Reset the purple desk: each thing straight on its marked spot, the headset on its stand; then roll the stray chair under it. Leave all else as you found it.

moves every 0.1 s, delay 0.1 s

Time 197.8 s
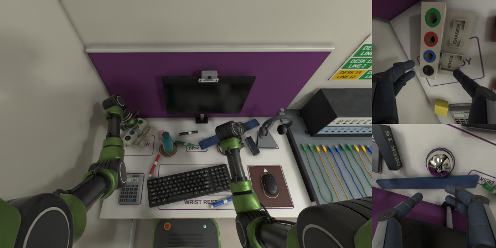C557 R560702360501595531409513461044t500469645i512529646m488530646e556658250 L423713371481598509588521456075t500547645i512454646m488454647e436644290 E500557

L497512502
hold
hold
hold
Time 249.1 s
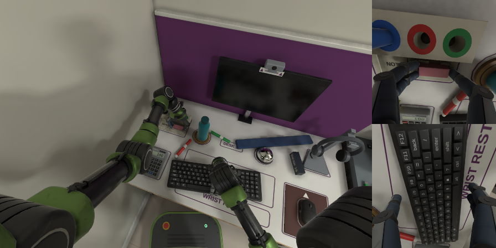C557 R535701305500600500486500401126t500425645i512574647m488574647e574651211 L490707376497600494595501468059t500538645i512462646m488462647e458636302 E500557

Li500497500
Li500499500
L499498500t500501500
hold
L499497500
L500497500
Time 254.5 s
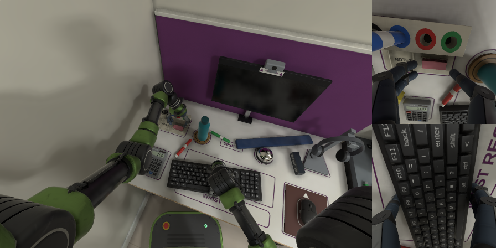C557 R535710304500600500486500401126t500426645i512576645m488576645e574651211 L490700377497600494595501468063t500540645i512460646m488460647e458636301 E500557

R518483499500503500500
R537485502500508500500
R550494505500514499500
R541498511500515499500
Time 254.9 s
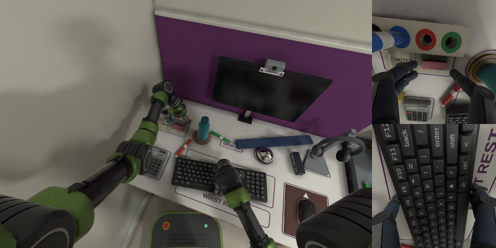C557 R543707305499600500481499402126t500426645i512576646m488576646e572650208 L490700377497600494595501468063t500540645i512460646m488460647e458636301 E500557

R522499515501513499500
R505503514
R500509508
R500509502500501499500
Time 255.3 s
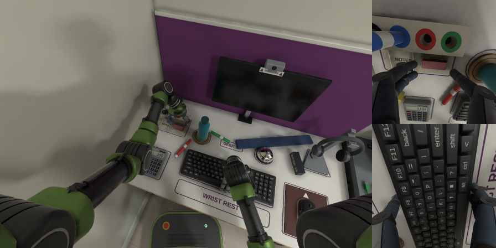C557 R551708309500600500467500406126t500426645i512575646m488576646e565651208 L490700377497600494595501468063t500540645i512460646m488460647e458636301 E500557

hold
hold
hold
hold
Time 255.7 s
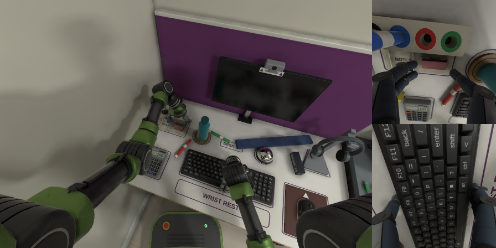C557 R551710310500600500467500406126t500426645i512576646m488576646e565651209 L490700377497600494595501468063t500540645i512460646m488460647e458636301 E500557

Rt500513504i500488504m500488504 L506499485501506499500t500492500i500508500m500508500
R499498500t500499500i500500501m500500501 L514497468502512499500t500488500i500512500m500512500
Rt500499500i500501499m500501499 L523493448503520498500t500488500i500512500m500512500
R500495499500500500500t500498499i500502498m500502498 L527490438504524498500t500497500i500503500m500503500
R500485499t500497499i500503498m500503498 L525494442503523498500t500496499i500503499m500504499
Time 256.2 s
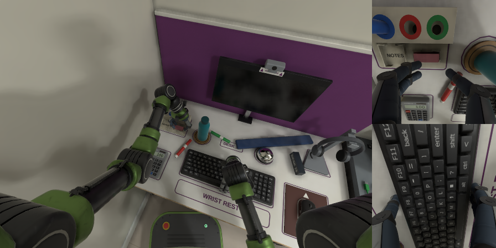C557 R551710310501600500467500406126t500423644i512578645m488578645e565651209 L494699368498600497590501457043t500530645i512470647m488470647e459641294 E500557

R500474504t500493496i500506496m500506496 L520502455502517498500t500497500i500503500m500504500
R501469525499503500500t500494497i500503498m500503498 L512511474500510498500t500496500i500505500m500505500
R504470548498506501500t500497498 L505517488
R506474568495513502500 L501514497t500498500i500501500
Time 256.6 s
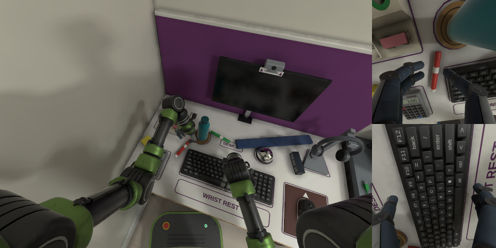C557 R551703312500600500466500406126t500418641i512582642m488582642e563652212 L501699353500600500579501438035t500526645i512473646m488474647e459648282 E500557

R507477575493517503500 L500508500500500500500t500494499i500504499m500505499
R503482567494517503500 Lt500499500i500501500m500502500
R499486553496514503500 L500499499t500501500m500499500
R497492530 Lm500498501
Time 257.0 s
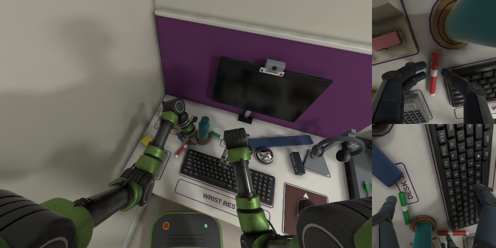C557 R553695336496600493451492413126t500417641i512581642m488581642e557658241 L502702351500600500578500437028t500522645i512477646m488478646e460648281 E500557

R497495514 Lm500499500
R498499502500501500500
R499499500
hold
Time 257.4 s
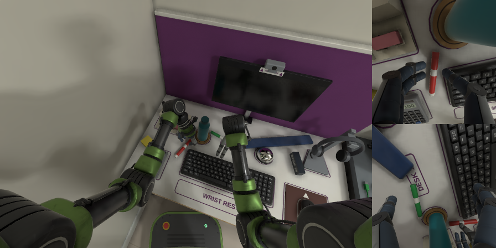C557 R552693344494599491445490417126t500417641i512581642m488581642e556658251 L502702351500600500578500437031t500524645i512476646m488477647e460649280 E500557

L500501500
L500508499
L499516499
L499520499
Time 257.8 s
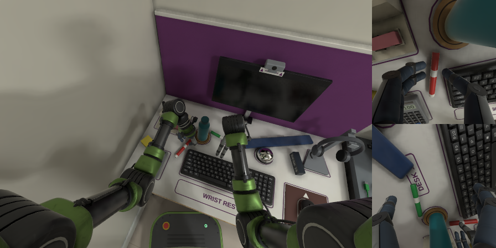C557 R552693344494599491445490417126t500417641i512581642m488581642e555658251 L502704351500600500578500437031t500524645i512476646m488477646e460649281 E500557

L499519499
L500512499
hold
hold
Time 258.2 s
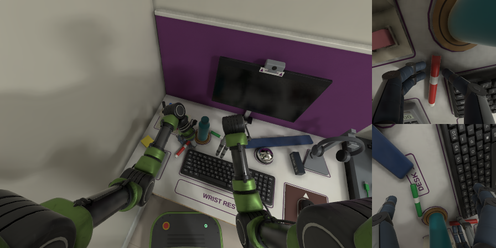C557 R552693344494599491445490417126t500417641i512581642m488581642e556658251 L502710351500600500578500437031t500524645i512476646m488477646e460649281 E500557

Lt500500501
hold
Lt500497501i500503501m500503501
Lt500496500i500504500m500504500
Lt500495500i500505500m500505500
Lt500495500i500505500m500505500
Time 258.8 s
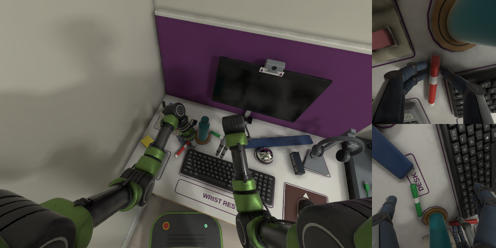C557 R552693344494599491445490417126t500417641i512581642m488581642e556658251 L502709351500600500578500437026t500522646i512479647m488479647e460649281 E500557

Lt500495500i500505500m500505500
Lt500495500i500505500m500505500
Lt500495500i500505500m500505500
Lt500495500i500505500m500505500
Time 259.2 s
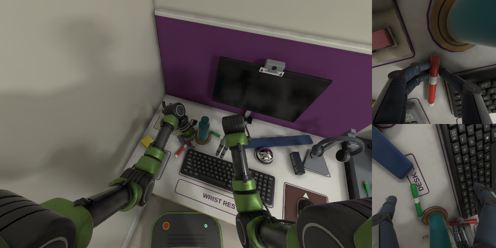C557 R552693344494599491445490417126t500417641i512581642m488581642e555658251 L502709351501600500578500437015t500517646i512485647m488485647e460649281 E500557

Lt500499500i500501500m500501500
Lt500494497i500504498m500504498
Lt500488494i500508496m500508496
Lt500484493i500511495m500511495
Lt500486494
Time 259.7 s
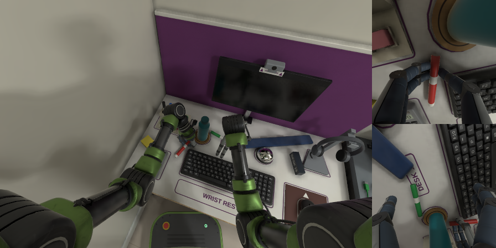C557 R552693344494599491445490417126t500417641i512581642m488581642e555658251 L502710351500600500578500437012t500515645i512486646m488486646e460649281 E500557

Li500511496m500511496
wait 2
R499503512t500508504i500494504m500494504 L499488500502499498500
R499506526t500511505i500490505m500490505 L499474502506497495500
R499508541t500511504i500489504m500489504 L498459512517493487500
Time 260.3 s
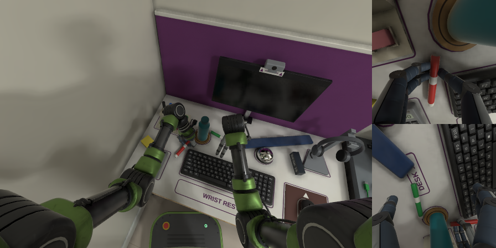C557 R552694348494599491445490417126t500423644i512577645m488577645e555657254 L502706352502600503579500438011t500515645i512486646m488486646e459649279 E500557

R499510546t500510502i500489502m500489502 L495453522528488479500
R498516536t500513500i500487500m500487500 L487457532538484474500
R498521521t500511500i500488500m500488500 L479463538545482472500
R498517507t500511500i500489500m500489500 L471470542549480474500
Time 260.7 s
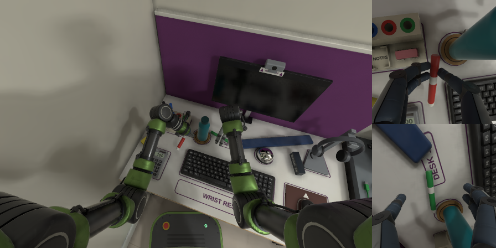C557 R552698360494599491445489417109t500436646i512563647m488563647e554655265 L500693360522591535586499449011t500515645i512486646m488486646e453654269 E500557

Rt500511500i500488500m500488500 L467472544552479477500
R500502499t500511500i500488500m500488500 L470468546554477482500
Rt500511500i500488500m500488500 L477464547553476485500
Rt500511500i500488500m500488500 L488466541547478490500
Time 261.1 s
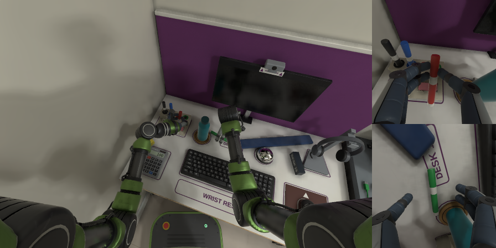C557 R551702361494599491445490417082t500450646i512548647m488548647e554655267 L491682378526546585596499471011t500515645i512486646m488486646e448658251 E500557

Rt500511500i500488500m500488500 L496473533538481494500
Rt500511500i500488500m500488500 L501486521526487497500
Ri500494500m500494500 L503498512516491499500
R500499499t500507498i500495499m500495499 L502508505508495500500
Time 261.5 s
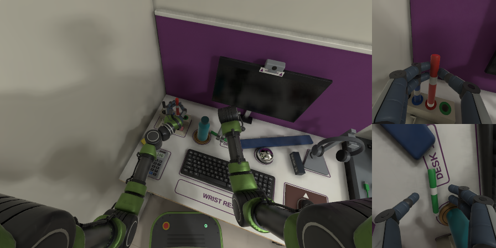C557 R551702361494599491445490417055t500463646i512535647m488535647e554655266 L489672389509505599600500491011t500515645i512486646m488486646e448657251 E500557

Rt500503500i500497500m500497500 L501513502504498500500
Rt500506499i500495500m500495500 L500511500
Rt500514497i500489498m500489498
Rt500503500i500497500m500497500
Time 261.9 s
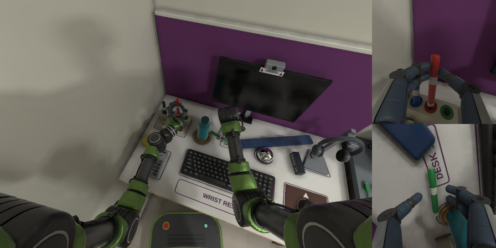C557 R551702361494599491445490417039t500472644i512528646m488528646e554655266 L490676390506500600600500494011t500515645i512486646m488486646e449657253 E500557

Rt500497501i500502500m500502500
Ri500505501m500505501
hold
hold
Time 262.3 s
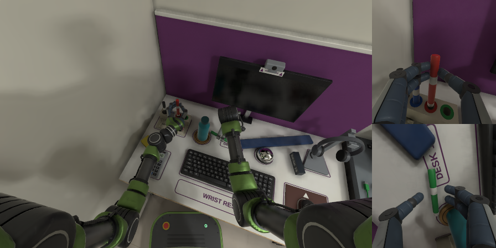C557 R551702361494599491445490417043t500470645i512529646m488529646e554655266 L490676390507500600600500493011t500515645i512486646m488486646e449657253 E500557

Rt500499500
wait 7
L501499500
hold
hold
L500501499
L500503499
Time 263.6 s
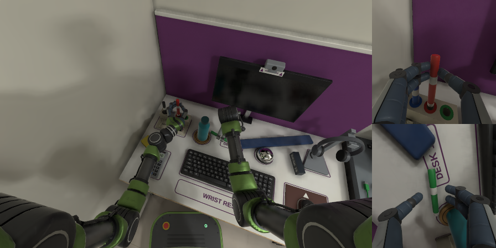C557 R551702361494599491445490417044t500469645i512530646m488530646e554655266 L490676390507500600600500493011t500515645i512486646m488486646e449657253 E500557

L500505499
L500506499
L500506499
L500507499
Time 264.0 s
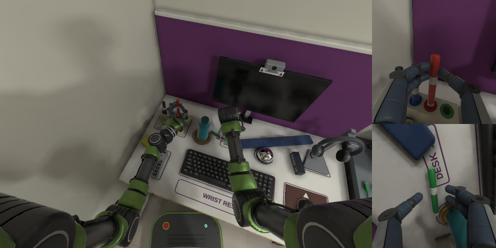C557 R551702361494599491445490417044t500469645i512530646m488530646e554655266 L490678390507500600600500493011t500515645i512486646m488486646e449657254 E500557

L500505499
hold
Lt500488496
hold
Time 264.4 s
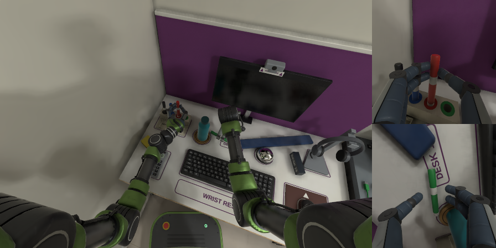C557 R551702361494599491445490417044t500469645i512530646m488530646e554655266 L490680390507500600600500493011t500515645i512486646m488486646e449657254 E500557

hold
hold
L500508499
L500517499
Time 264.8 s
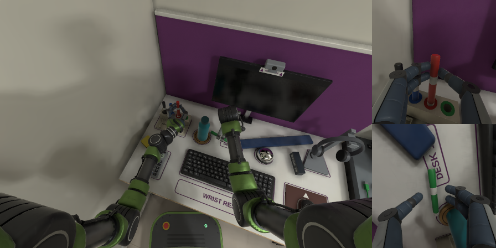C557 R551702361494599491445490417044t500469645i512530646m488530646e554655266 L490680390507500600600500493012t500515645i512486646m488486646e449657254 E500557

L500522499
L500519500
L500512500
hold
